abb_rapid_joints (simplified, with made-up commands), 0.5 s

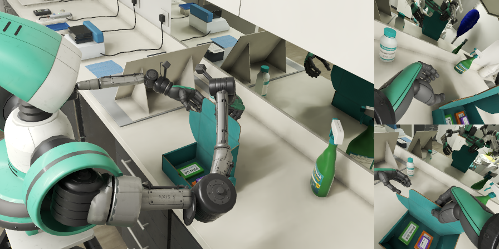R joints 74 24 -57 87 58 -76 50, 572 6 258, -7 31 -95, 99 17 -2, 0, tips 16 41 123, 19 53 125, 5 51 125, -13 49 122, -28 50 109. L joints 51 48 -50 72 119 -41 17, 618 183 169, -1 -92 -39, -99 -3 11, 47, tips 15 -16 125, 21 -78 125, 4 -78 125, -13 -78 122, -27 -81 109. Torso joints 360. Base. Camera -128 -782 956, 48 66 -58, 83 -56 5
T_ROB_R: MoveAbsJ [74.4,24.1,-57.3,87.2,57.7,-76.1,50.0], v10, fine, tool0;
T_ROB_R: g_MoveTo 0.0;
T_ROB_R: Set_thumb [16.0,40.6,123.5];
T_ROB_R: Set_index [19.4,53.1,125.5];
T_ROB_R: Set_middle [4.7,50.9,124.8];
T_ROB_R: Set_ring [-12.9,48.7,122.1];
T_ROB_R: Set_little [-27.7,49.5,109.1];
T_ROB_L: MoveAbsJ [51.0,48.2,-49.6,72.3,119.3,-40.5,17.3], v10, fine, tool0;
T_ROB_L: g_MoveTo 46.7;
T_ROB_L: Set_thumb [14.8,-16.1,124.8];
T_ROB_L: Set_index [21.5,-77.7,125.5];
T_ROB_L: Set_middle [4.0,-77.9,125.4];
T_ROB_L: Set_ring [-12.6,-77.8,121.9];
T_ROB_L: Set_little [-27.3,-80.5,109.0];
Set_torso [360.0];
Set_base [0.0,0.0,0.0];

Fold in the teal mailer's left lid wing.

T_ROB_R: MoveAbsJ [72.7,24.1,-58.1,86.6,56.9,-74.7,49.6], v30, fine, tool0;
T_ROB_R: Set_thumb [20.0,72.8,106.3];
T_ROB_R: Set_index [19.2,32.7,115.8];
T_ROB_R: Set_middle [4.6,40.6,119.9];
T_ROB_R: Set_ring [-11.9,43.5,119.9];
T_ROB_R: Set_little [-27.8,49.4,109.1];
T_ROB_L: MoveAbsJ [51.3,47.5,-49.7,71.2,119.3,-40.9,16.9], v10, fine, tool0;
T_ROB_L: g_MoveTo 47.0;
T_ROB_L: Set_thumb [14.8,-16.2,124.8];
T_ROB_L: Set_ring [-12.6,-77.9,122.0];
T_ROB_L: Set_little [-27.0,-80.5,108.7];
